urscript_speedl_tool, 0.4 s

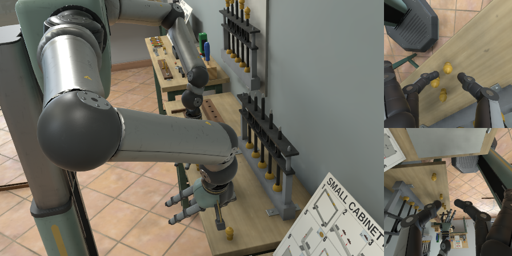R -4 621 724, -9 86 50, -98 1 -19, 24, tips 0 -22 145, 23 102 129, 0 20 147, -23 103 129. L -43 767 1196, 0 100 0, 55 0 83, 36, tips 0 28 145, 23 -102 129, 0 -26 147, -23 -102 129. Base. Camera 1618, -4 48 88, 100 8 0

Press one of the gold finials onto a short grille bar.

speedl(in_tool([0.000, 0.000, 0.000, 0.00, 0.00, 0.00]), a=5) # right
rq_move(206) # right
set_thumb([0.000, 0.000, 0.000]) # right
set_index([0.000, 0.000, 0.000]) # right
set_middle([0.000, 0.000, 0.000]) # right
set_ring([0.000, 0.000, 0.000]) # right
speedl(in_tool([-0.009, -0.001, 0.041, 0.00, 0.00, 0.00]), a=5) # left
rq_move(199) # left
set_thumb([0.000, -0.011, 0.000]) # left
set_index([0.000, 0.000, 0.000]) # left
set_middle([0.000, 0.016, 0.000]) # left
set_ring([0.000, 0.000, 0.000]) # left
set_base([0.000, 0.000, 0.000])
